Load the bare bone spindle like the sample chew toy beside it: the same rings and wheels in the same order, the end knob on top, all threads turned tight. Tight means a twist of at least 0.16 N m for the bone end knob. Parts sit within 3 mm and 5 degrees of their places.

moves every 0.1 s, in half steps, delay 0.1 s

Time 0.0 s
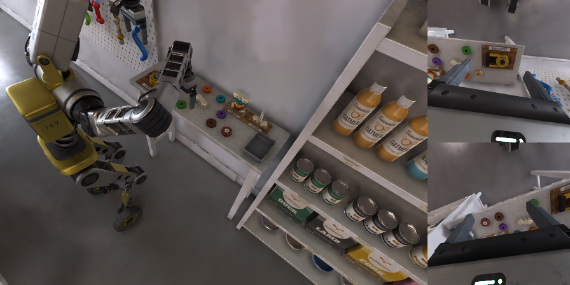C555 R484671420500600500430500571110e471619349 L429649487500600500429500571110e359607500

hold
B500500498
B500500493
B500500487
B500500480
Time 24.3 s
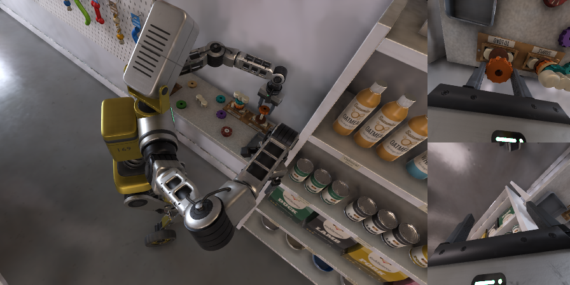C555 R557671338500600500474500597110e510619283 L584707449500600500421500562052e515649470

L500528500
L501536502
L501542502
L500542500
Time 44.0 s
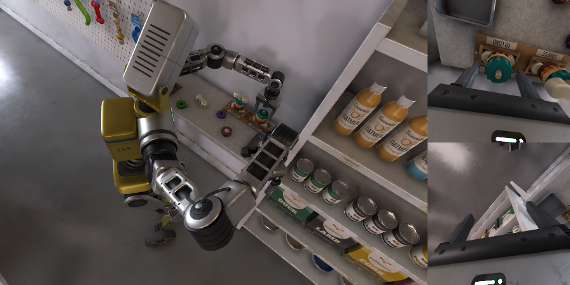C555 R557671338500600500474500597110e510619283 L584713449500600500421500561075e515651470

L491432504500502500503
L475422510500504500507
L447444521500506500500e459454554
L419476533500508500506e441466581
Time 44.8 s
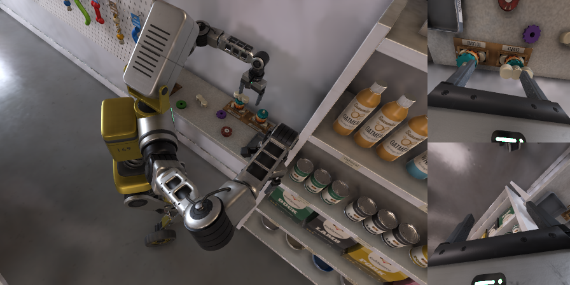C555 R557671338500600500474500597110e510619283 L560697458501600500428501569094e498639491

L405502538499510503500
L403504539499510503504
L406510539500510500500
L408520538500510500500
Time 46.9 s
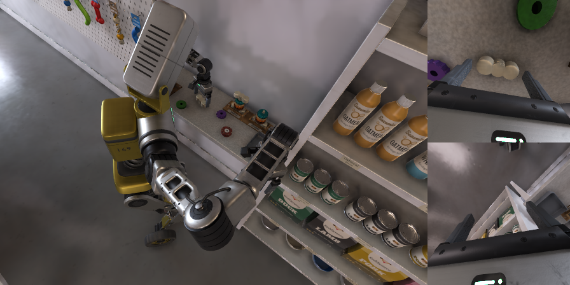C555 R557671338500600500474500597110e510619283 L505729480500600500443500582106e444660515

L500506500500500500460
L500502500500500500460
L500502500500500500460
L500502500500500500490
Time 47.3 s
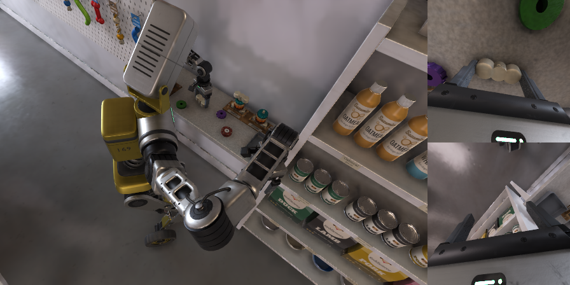C555 R557671338500600500474500597110e510619283 L505732480500600500443500582087e444660515

L500502500500500500490
L500502500500500500490
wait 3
L500478500
L503452498
L516426492500498500500
L534414486500496500500
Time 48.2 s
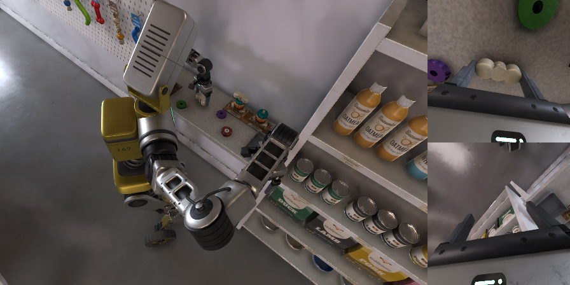C555 R557671338500600500474500597110e510619283 L505727480500600500443500582087e444659515

L556416479500494500500
L570426472500492500500e583448487
L580436468500490500500e588442479
L583444466500490500500
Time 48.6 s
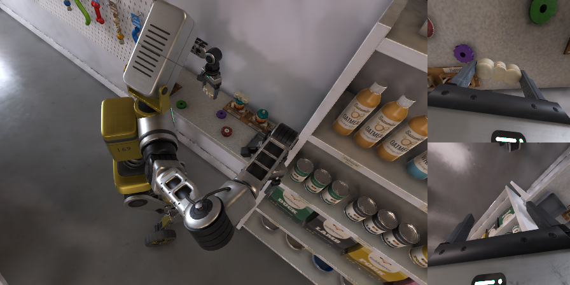C555 R557671338500600500474500597110e510619283 L516709476500600500440500580087e456651514

L589454464500490500500
L594466463500488500500
L597482461499488498500
L598492460499488498500e588484448
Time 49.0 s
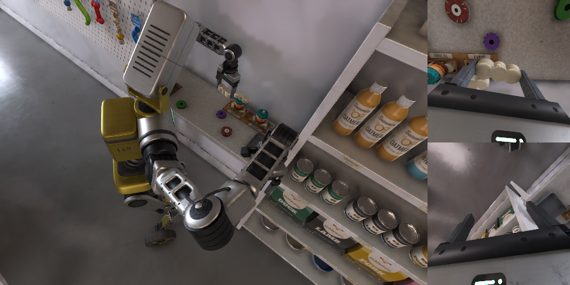C555 R557671338500600500474500597110e510619283 L536698468499600500433499574087e476641507

L600498462500488500500e585486440
L601500461501488497500
L601502461501488497500
L600502462501490497500
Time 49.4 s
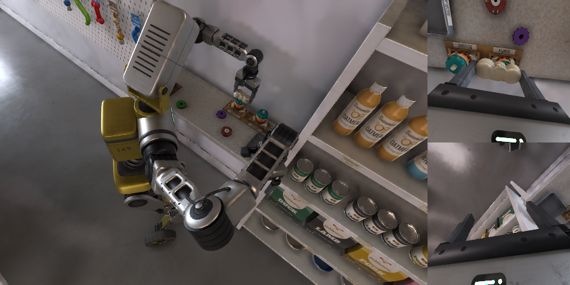C555 R557671338500600500474500597110e510619283 L558697459499600500427500568087e495639494

L600502462502490499500
L593506466502488499500
L565516475
L534524489501496497500
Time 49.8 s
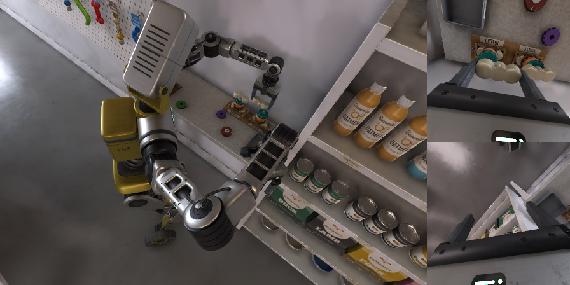C555 R557671338500600500474500597110e510619283 L579698450499600500421499561087e511643474

L514518500
hold
hold
hold
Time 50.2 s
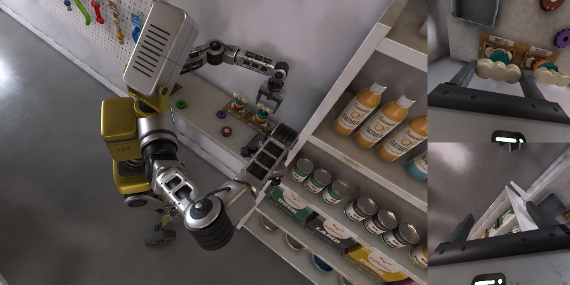C555 R557671338500600500474500597110e510619283 L584701448500600500420500560087e515646469

L499512503
L499522503e501504502
L500522500
L499514498
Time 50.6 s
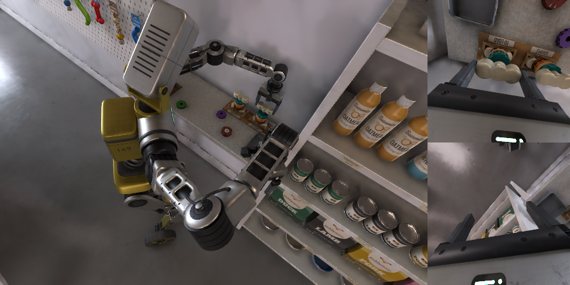C555 R557671338500600500474500597110e510619283 L584704449500600500420500560087e515647470

L500512500
L501510502
L500506500
hold
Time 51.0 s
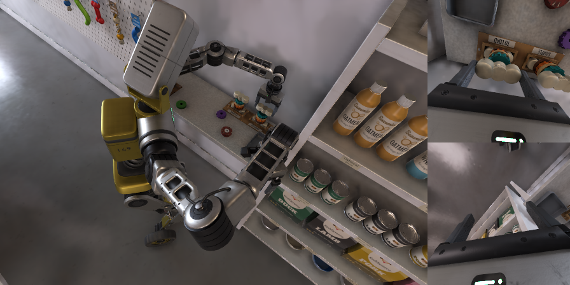C555 R557671338500600500474500597110e510619283 L584706449500600500420500560087e515648470

hold
hold
L500502500498540501500
L500502500498580501500
L498502501500594500500e501506504
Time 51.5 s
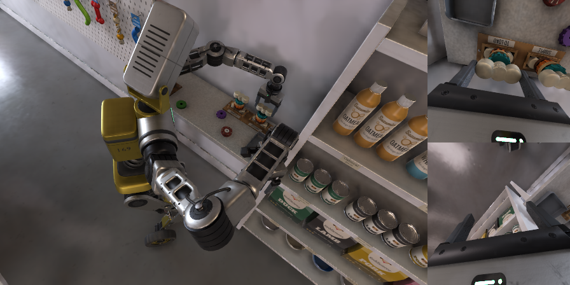C555 R557671338500600500474500597110e510619283 L584706448500600500428500569087e515648470

L497502499500596500500
L498504501500596500500e501502502
L500504500500596500500
L500504500501596502500
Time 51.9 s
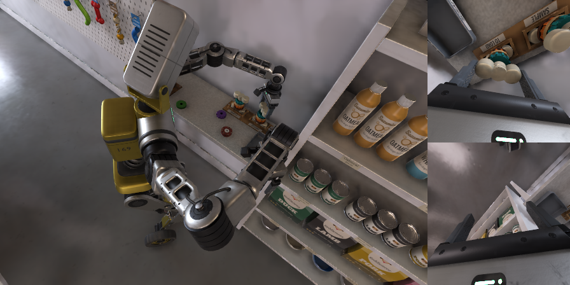C555 R557671338500600500474500597110e510619283 L584707449501600500491500600087e515649471

L498504501500596500500
L498504501500596500500e499500503
L498504501501594502500
L500504500501594502500
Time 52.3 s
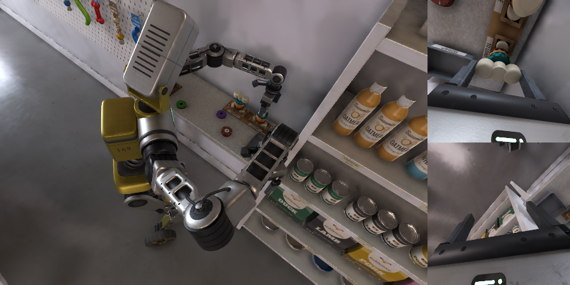C555 R557671338500600500474500597110e510619283 L584707449501600500560500580087e515650471

L500504500500596500500
L498504501500596500500
L500504500500588500500e500500500
L500504500500556500500
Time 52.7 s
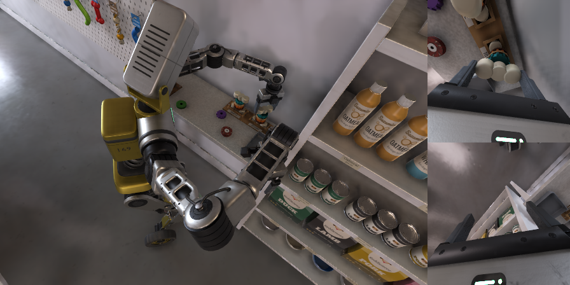C555 R557671338500600500474500597110e510619283 L584707449500600500598500521087e515652471

L500504500500520500516
hold
hold
hold
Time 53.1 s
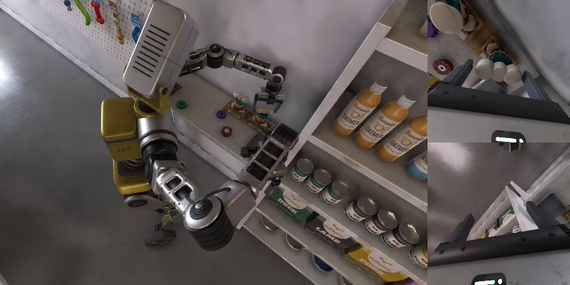C555 R557671338500600500474500597110e510619283 L584707449500600500600500496103e515651471

L500498500500492500500
L500498500500458500500
L502496499500420500500
L501498497500402500500
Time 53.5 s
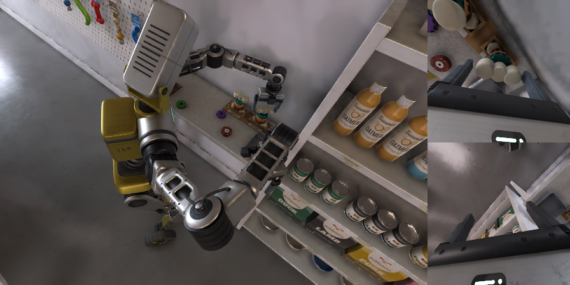C555 R557671338500600500474500597110e510619283 L584707449500600500599500510103e515651471

L499500498500398500500e501490497
L498500501500398500500
L501498502500398500500
L500500500498400501500
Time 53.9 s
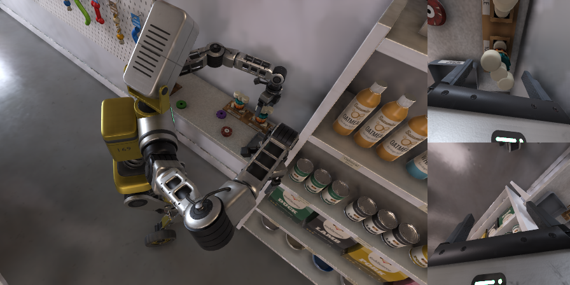C555 R557671338500600500474500597110e510619283 L584707449500600500565500576103e515650471

L500500500500400500500e501494497
L500500500500398500500
L500500500500398500500
L500500500500398500500e499494498
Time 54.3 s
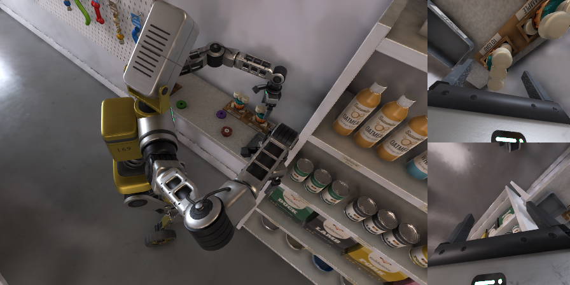C555 R557671338500600500474500597110e510619283 L584707449500600500495500600103e515649470

L500500500500400500500
L500500500500400500500
L500500500500398500500e498490497
L500500500500398500500
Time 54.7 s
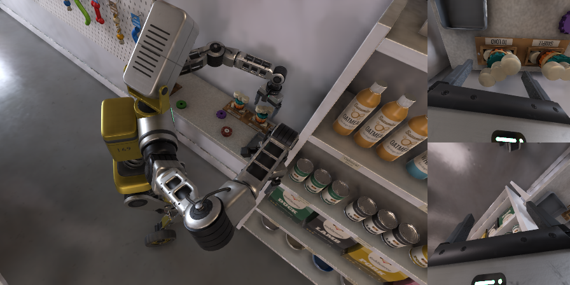C555 R557671338500600500474500597110e510619283 L584707449500600500427500568103e515649470

L500498500500398500500
L500500500500400500500
L500500500500406500500e498488497
L500500500500442500500
